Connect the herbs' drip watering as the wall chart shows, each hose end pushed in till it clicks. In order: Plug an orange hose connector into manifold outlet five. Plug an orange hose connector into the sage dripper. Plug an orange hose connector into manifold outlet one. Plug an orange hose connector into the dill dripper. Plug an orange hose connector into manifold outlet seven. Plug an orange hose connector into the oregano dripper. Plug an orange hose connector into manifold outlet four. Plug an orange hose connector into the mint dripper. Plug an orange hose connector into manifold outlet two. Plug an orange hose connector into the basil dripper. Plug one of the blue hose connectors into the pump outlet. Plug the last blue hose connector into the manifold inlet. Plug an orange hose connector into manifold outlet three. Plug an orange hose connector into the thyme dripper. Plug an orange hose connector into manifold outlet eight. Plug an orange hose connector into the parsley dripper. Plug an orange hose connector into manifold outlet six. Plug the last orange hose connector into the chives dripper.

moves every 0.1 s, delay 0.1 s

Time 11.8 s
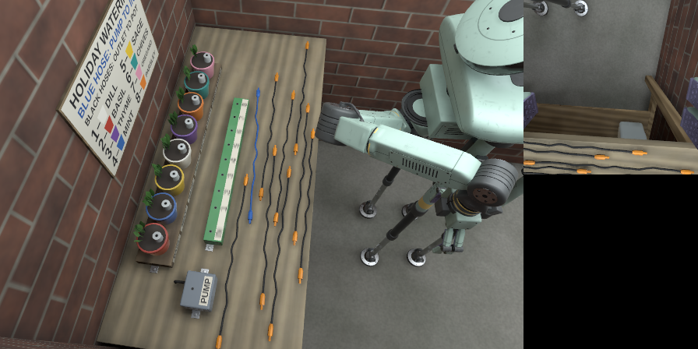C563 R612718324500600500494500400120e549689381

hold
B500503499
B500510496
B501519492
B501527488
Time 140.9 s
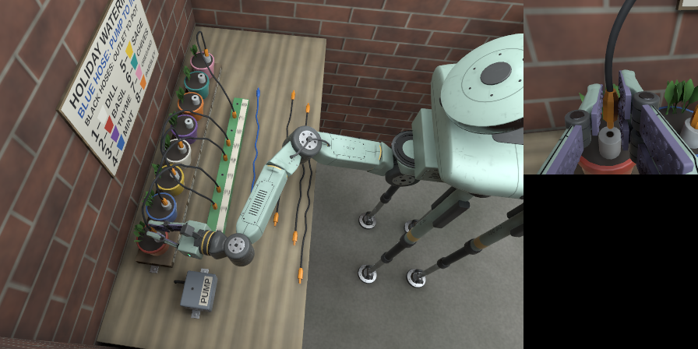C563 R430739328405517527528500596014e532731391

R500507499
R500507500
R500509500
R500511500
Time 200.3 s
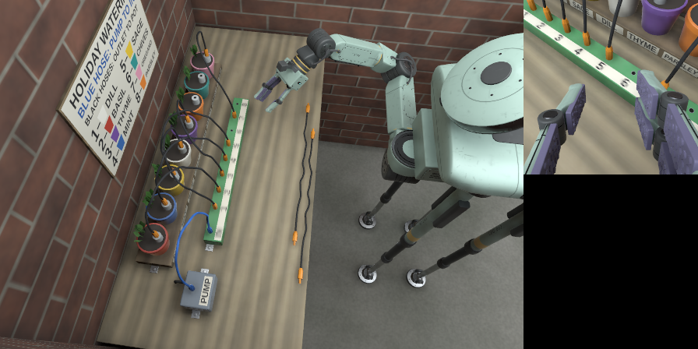C563 R507740439435564459447500585046e624747479

R521510512509487488500
R521511512509487488500
R521511513511487488500
R521510512511487489500
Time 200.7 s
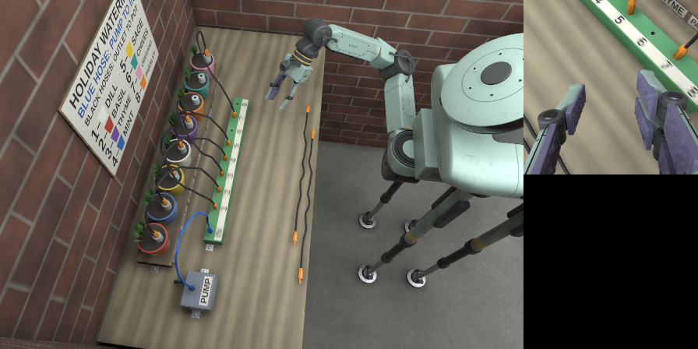C563 R518745445458581459430501572046e620741478

R521510513511487490500
R522511513512487490500
R521511513513488490500e501485496
R521510512513488491500e507477493
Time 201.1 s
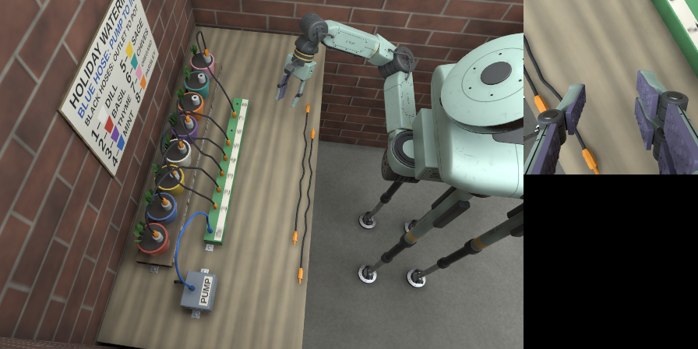C563 R527749450478592467418500558046e620736477

R521510513512488492500e509479493
R521510513513487493500
R520511513514487493500
R520511513514487494500
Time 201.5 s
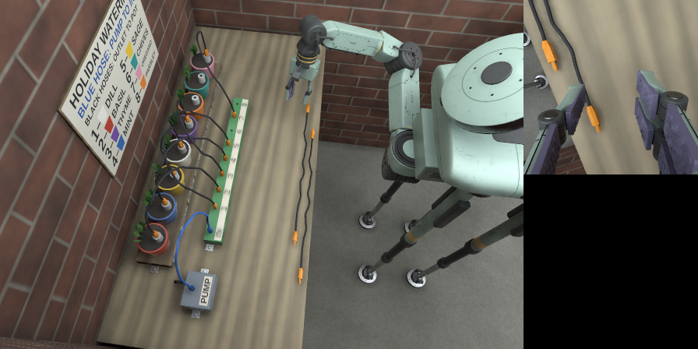C563 R536754456493598483409500541046e623730475

R518511512513488495500e510491496
R516512510514488495500e514482491
R513514509514488496500e512483491
R510514506513489497500
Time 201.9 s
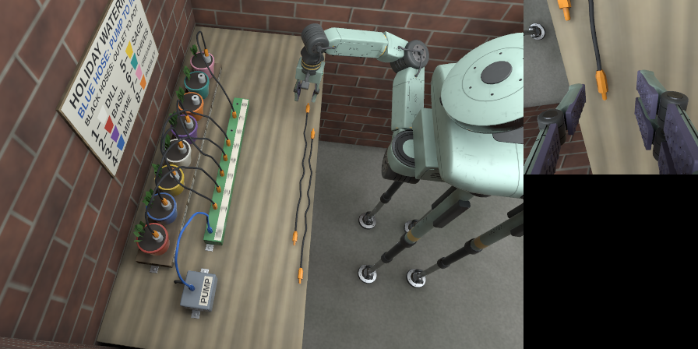C563 R544759460502600503403501525046e628725472

R505512504510492498500
R502509502506495499500
R500504501503497499500
R500501500
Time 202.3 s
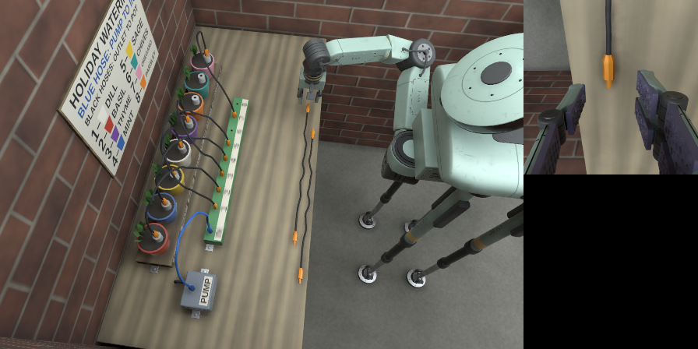C563 R545763462503599515401501515046e629725472

hold
hold
R500507498500500500482
R501514496
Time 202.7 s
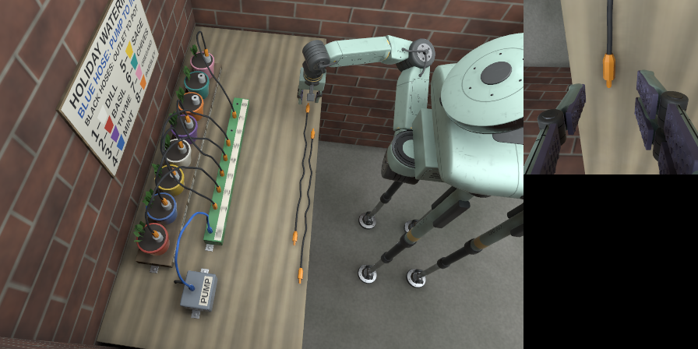C563 R545763462504599516401501513046e629724472

R502522494
R502526494
R501524496
R500519498
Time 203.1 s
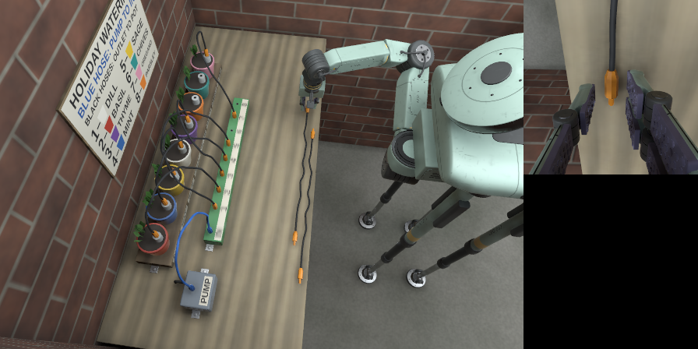C563 R546772460504599516401502513028e630728473

R500512500
R500507500
hold
R500501500
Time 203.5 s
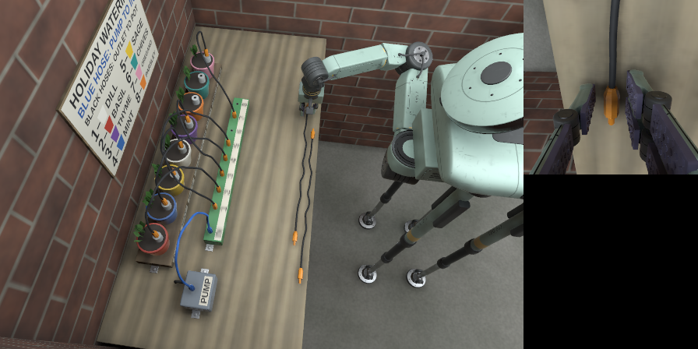C563 R546778459504599516401501513028e630730474

R500500500500500500472
hold
hold
hold
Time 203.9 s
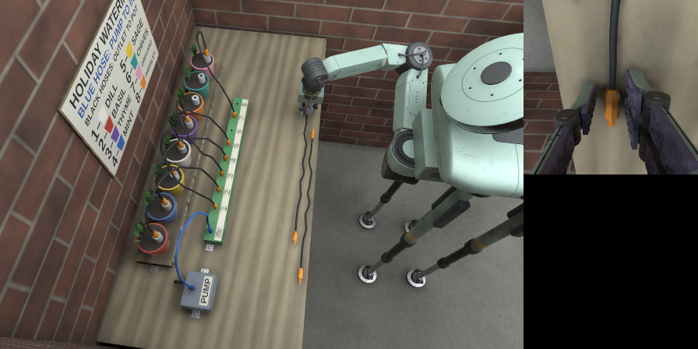C563 R546778459504599516401501513024e630730474

hold
hold
hold
hold
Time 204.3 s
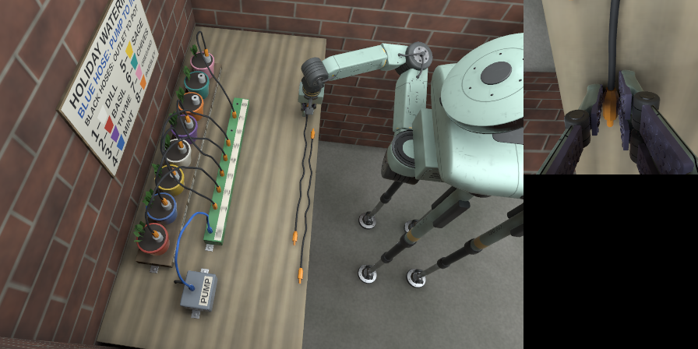C563 R546778459504599516401501513014e630730474

hold
hold
R500496500497503501500
R500491499494505501500
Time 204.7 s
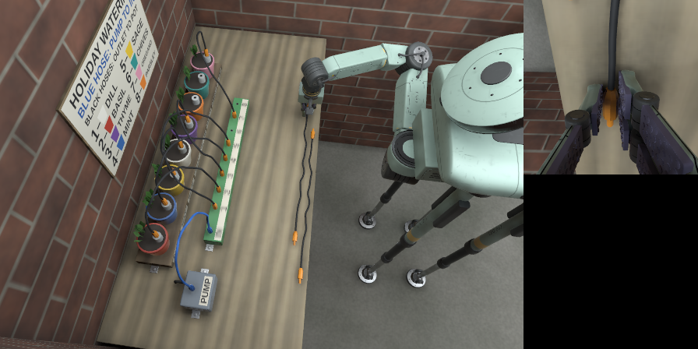C563 R546778459504599516401501513014e630730474

R500486499491507502500
R498482499488510503500
R496481499487512503500
R494482500486512503500
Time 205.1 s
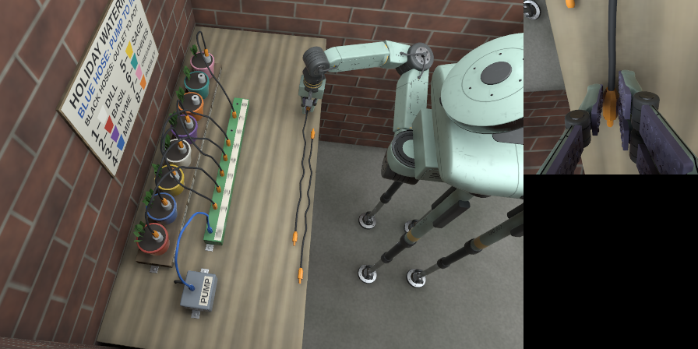C563 R546771459501600501403501526014e631732475

R491484501486512505500
R489486501487512506500
R487488501488512506500
R484489501487512506500
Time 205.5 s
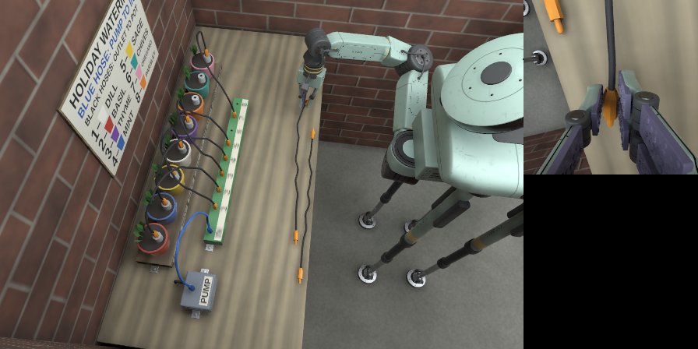C563 R542765459492598482410501543013e632735476

R482491502487512507500
R480493503488512508500
R478494503489512509500
R477496503489512509500
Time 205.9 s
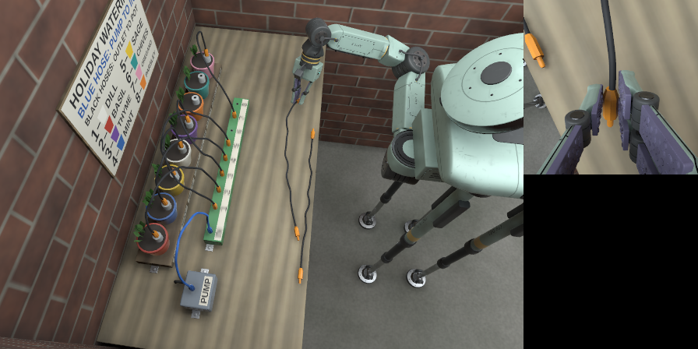C563 R534761460478592467418501558013e631740477

R477496504489512510500
R476496504489512511500
R477495504490512511500e504514502
R477496504490512511500
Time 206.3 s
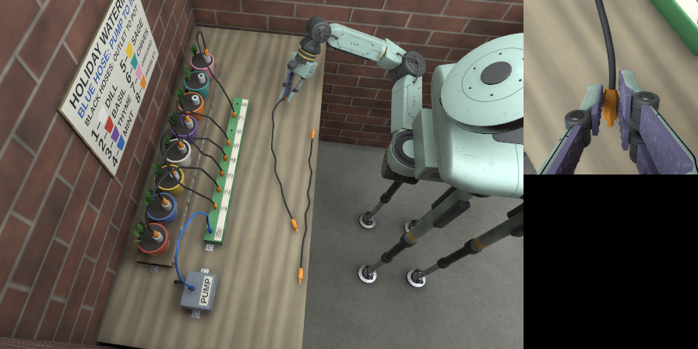C563 R525759461461582459428501570013e631745478

R477496504491512511500
R476496504491512512500
R476496504492512512500
R476497504492512513500
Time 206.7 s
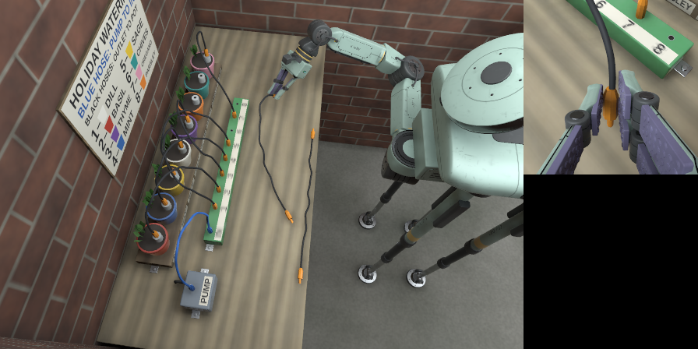C563 R514758463441569457441501581013e632752479

R476498503493512513500
R475499502494512513500
R474500501494513513500
R473501501494513514500
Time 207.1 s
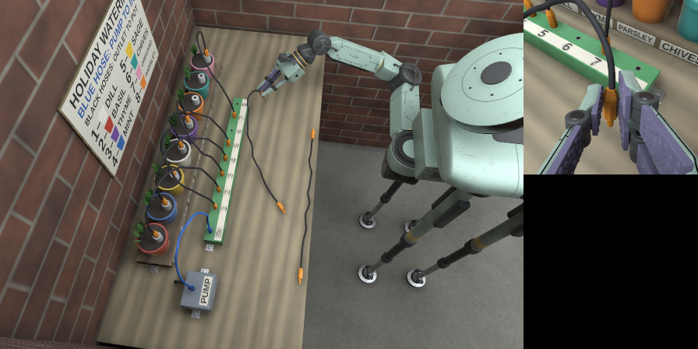C563 R504757465423552463456500590013e634760479

R473503500495512514500
R472505499496512514500
R472506498497512514500
R474506498498511513500e498495501
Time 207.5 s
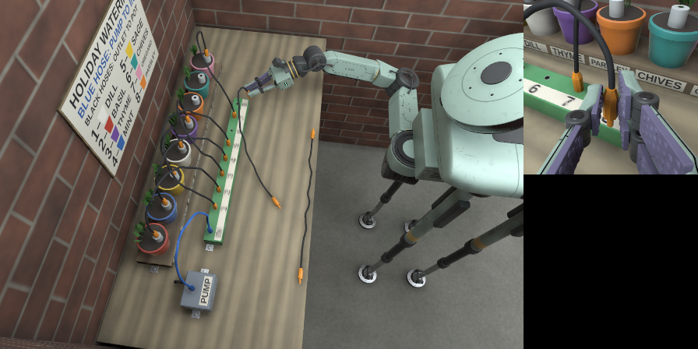C563 R490758465408530476475501597013e633767479

R480505498499508510500e496490501
R487504497499505507500e498491501
hold
R499502499500501501500
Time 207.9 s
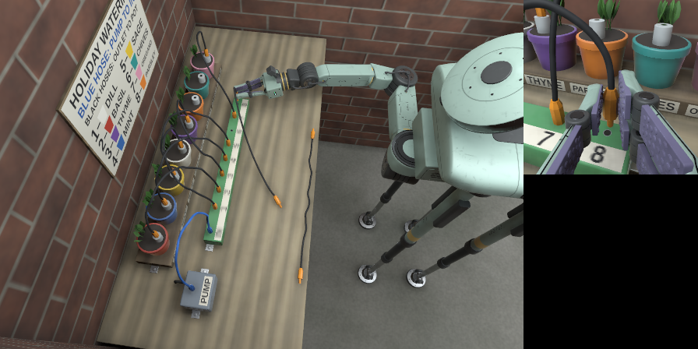C563 R483760464403518485485500599013e632764480

hold
hold
hold
R500504499500500499500
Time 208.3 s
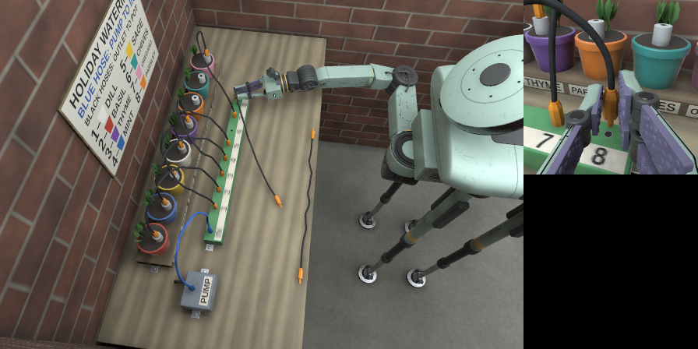C563 R483760464402517486486500599014e632763480

R500507498501500498500
R500507498501500498500
R500506499
R500507499
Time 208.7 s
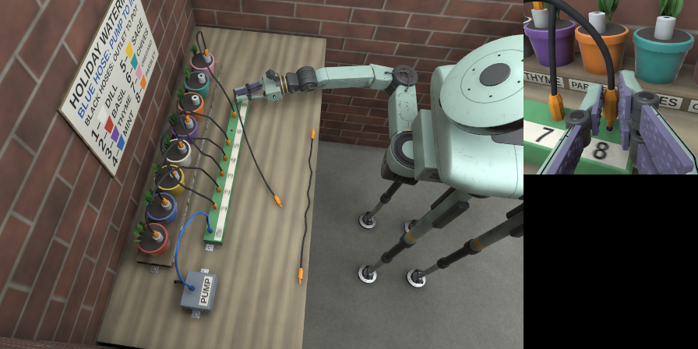C563 R483762463403519486486499599013e632763480

R500509500
R500511500
R500513500
R500512500500500498500
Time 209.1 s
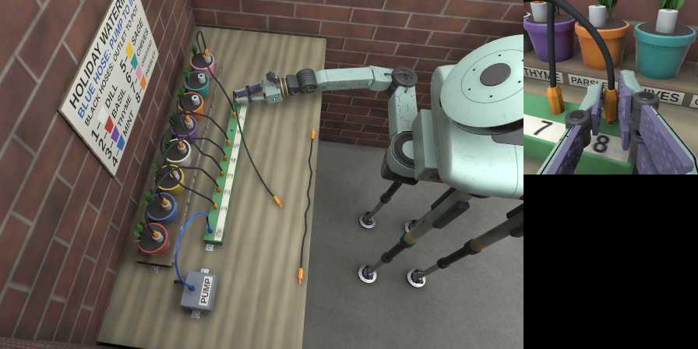C563 R483765463403518486486499599014e632766479

R499513500500500496500
R498512500500500495500
R498508500500500495500
R499504500500500497500
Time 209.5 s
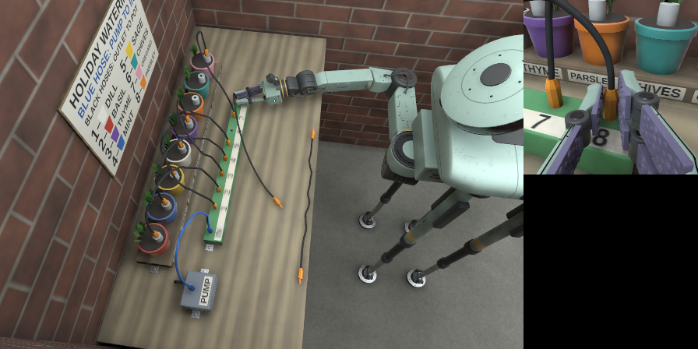C563 R483766463403519486486499599013e632765480

R500500500500500500500
R500499500
hold
hold
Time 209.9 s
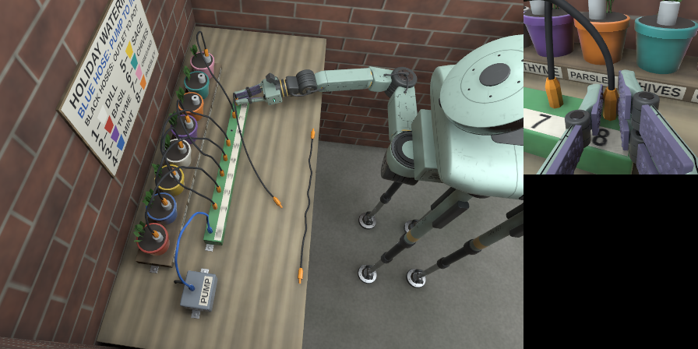C563 R483766463403520486486499599013e632766480

hold
hold
R500499500499500501514
hold
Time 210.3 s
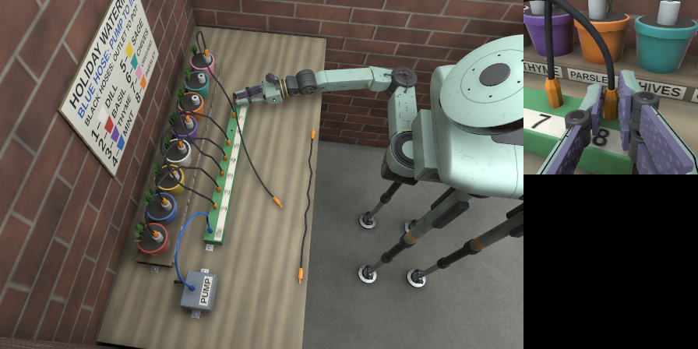C563 R483766463403520486486499599013e632766480

R500499500500500500500
hold
hold
hold
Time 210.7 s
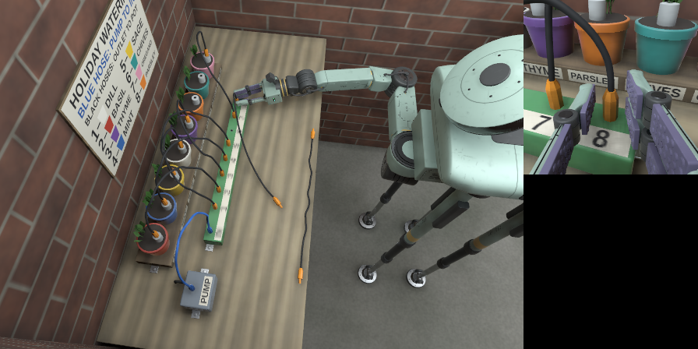C563 R483766463403520486486499599028e632766480

R501500500
R509497501500501498500
R519494503500503496500
R528491505501506492500
R532490505501509488500e526463492
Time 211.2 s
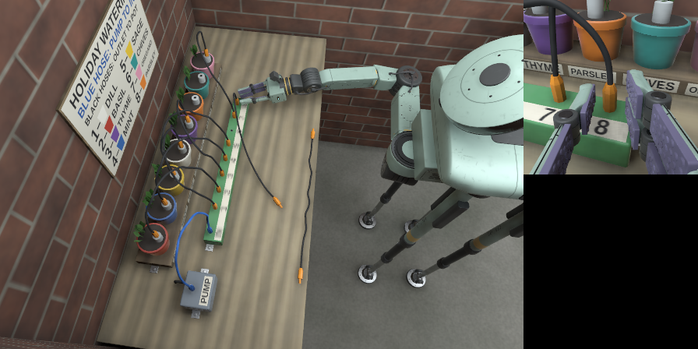C563 R488765464403523489489500599028e635763479

R531490504501511485500
R527492502501511484518
R521495495500511484500
R517497487499511484500
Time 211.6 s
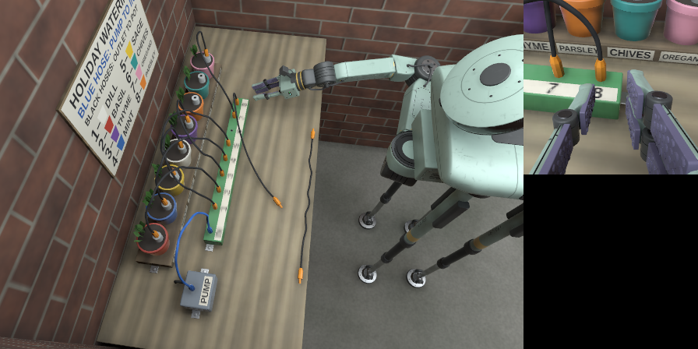C563 R501761465410544505505499600031e645747475

R513497478498511484500e488458491
R511498470497511484500e478469496
R509499464497511484500e468482502
R507499460497511485500e458487504
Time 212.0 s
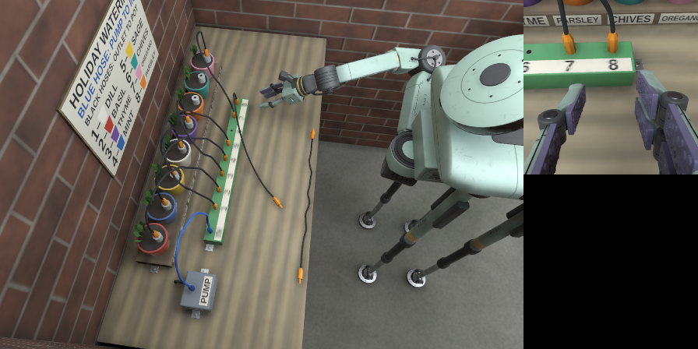C563 R507760455424563516521499598046e641731472

R505499455496511485500e447491505
R504500452495511485500e437496504
R503501450494512484500e429500501
R503500450494512485500e430496493
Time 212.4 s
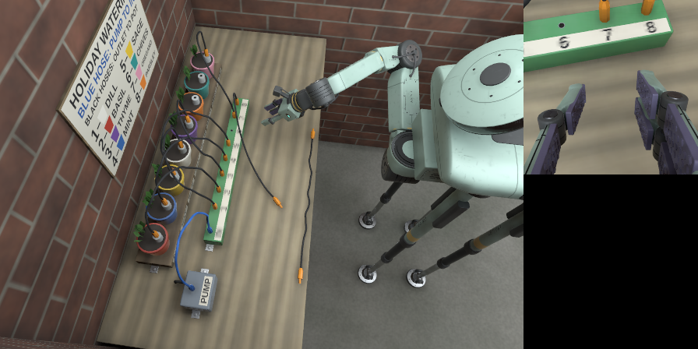C563 R509759436443578523536499593046e620727474

R503500447493511485500e430496487
R503500448493511486500e439490481
R503500448492511486500
R504500447491511486500
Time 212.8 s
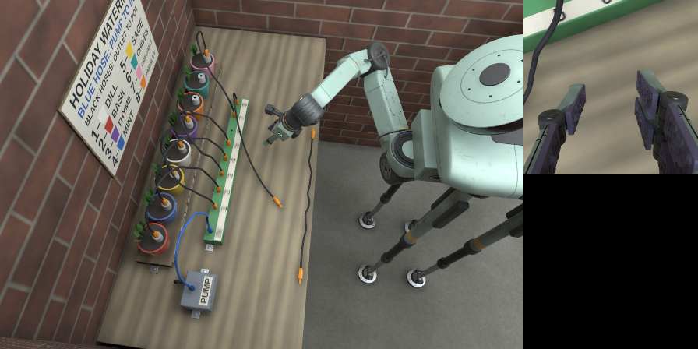C563 R511759412467592522553499584046e587723466

R504500448491511487500
R503500448490511488500
R503501450490511488500
R503502452489511488500e464507478
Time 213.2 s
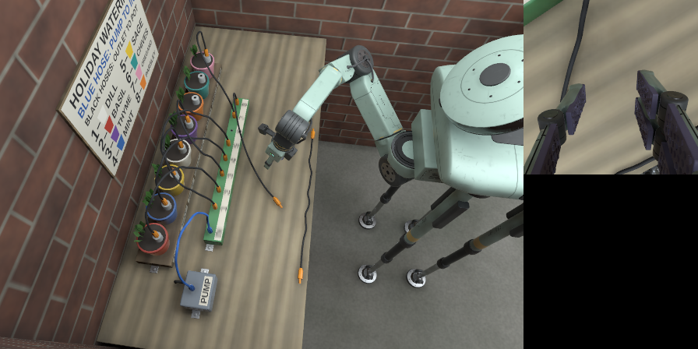C563 R512759390488598513567499575046e572717454

R503503456489511489500e463519483
R503505459488511490500e469518486
R503507466488511491500e481513491
R502509475489510492500
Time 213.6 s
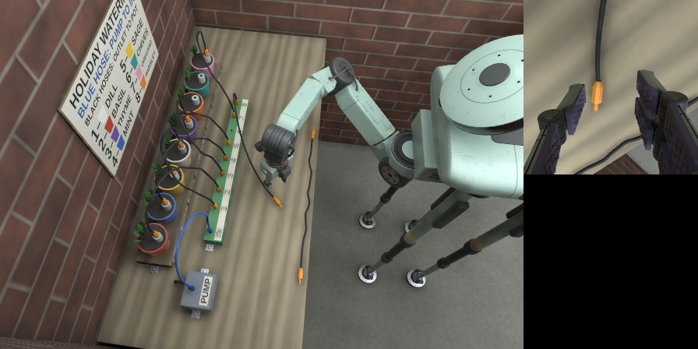C563 R513761373504600497578499563046e559723448

R501509486491508493500
R500507495494505496500
R500504499
R500502500
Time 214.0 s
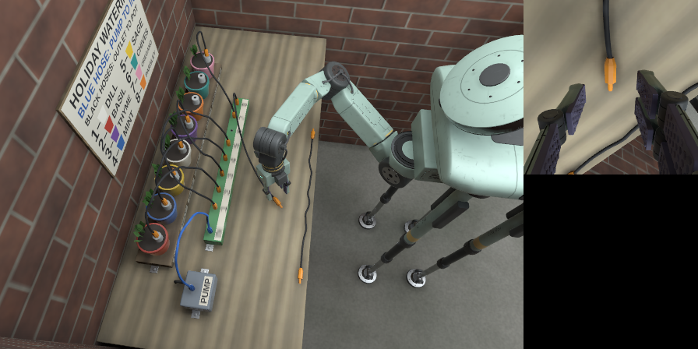C563 R514764369510599488583499556046e557726448

hold
hold
R499507502500500500482
R499514503
R499521503500499500500
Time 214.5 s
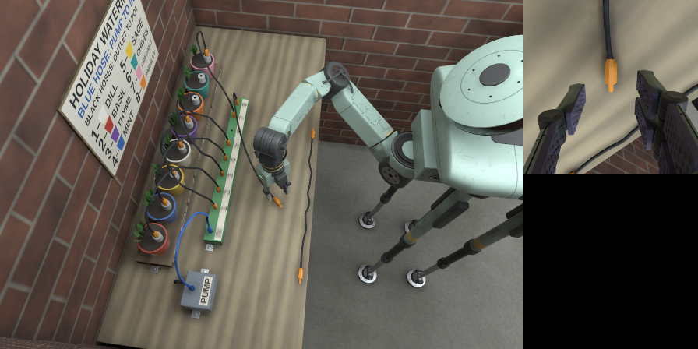C563 R514765369510599488583499556045e558727449

R499525503
R498523503500499500500
R499517501
R500511500
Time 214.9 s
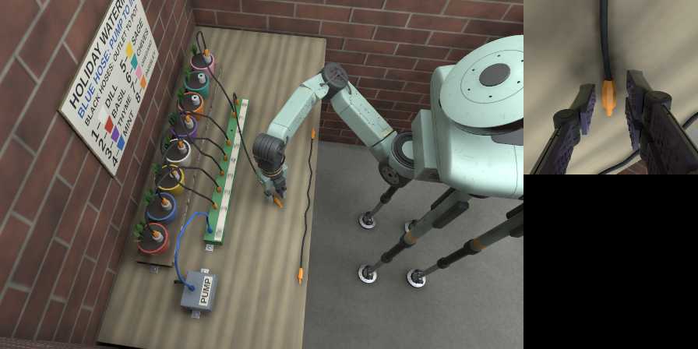C563 R513775371510599488582499557028e557732451

R500508500
hold
R500501500
R500500500500500500472
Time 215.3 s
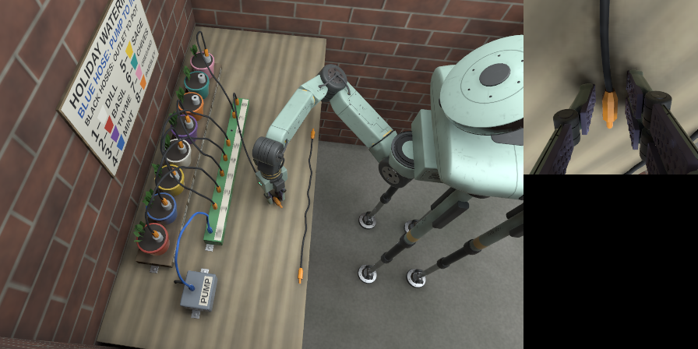C563 R513778371510599488582499557028e557733452

hold
hold
hold
hold
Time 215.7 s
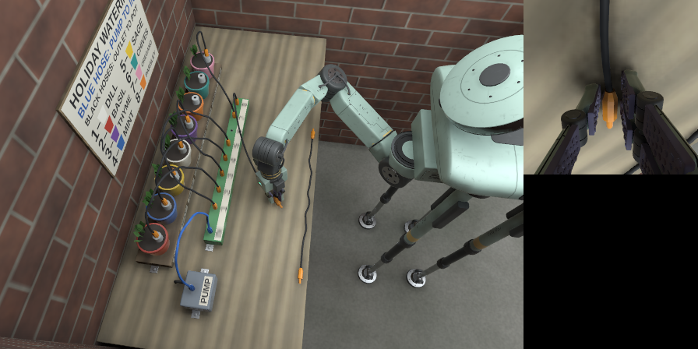C563 R513778371510599488582499557015e557733452

hold
hold
hold
hold
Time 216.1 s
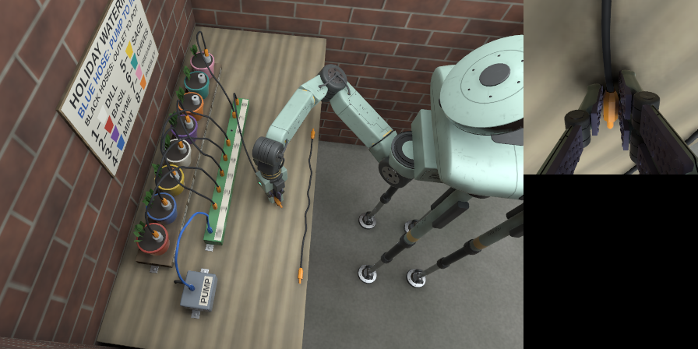C563 R513778371510599488582499557014e557733452

hold
R500491500502499502500
R500480501505497504500
R499468503509496506500e501476488
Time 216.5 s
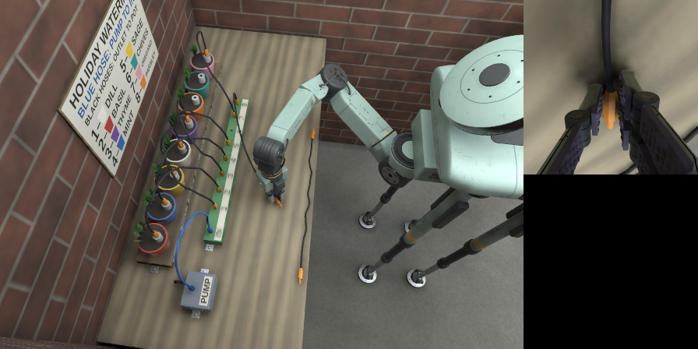C563 R513774371507599491581499559014e558729450

R497461507512495508500
R494459512513494510500
R491462518513494511500
R489467525513494512500
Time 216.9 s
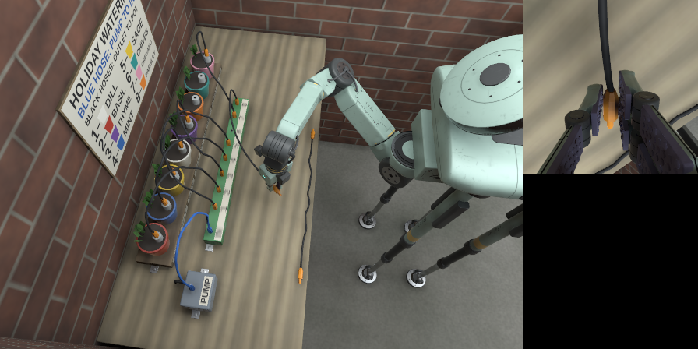C563 R511759375496600507577499564014e559720446

R487470530513494512500
R486474535513494512500
R484478539513494512500
R482481543513494513500e521497514
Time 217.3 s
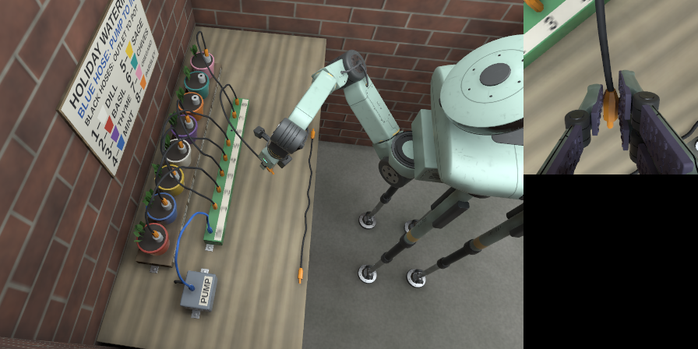C563 R505746390475593526570499572014e569711447

R481483546513494513500e516509520
R480485547512494513500e513517523
R480486546511494514500e517514522
R479487546511494514500
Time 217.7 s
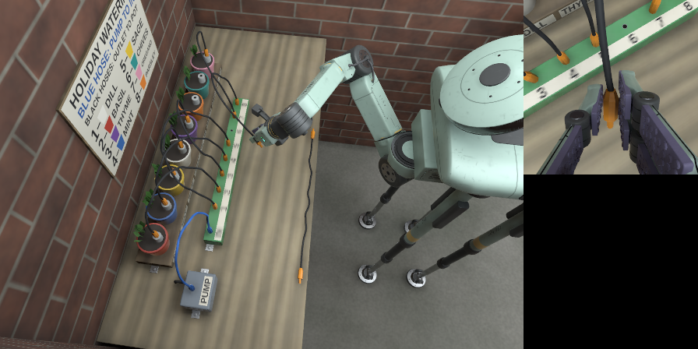C563 R496739410455581538563499578014e576716456

R477488545511494514500
R475490542510494514500e520514519
R473491540510494515500e511528521
R471493535510494516500e506531519
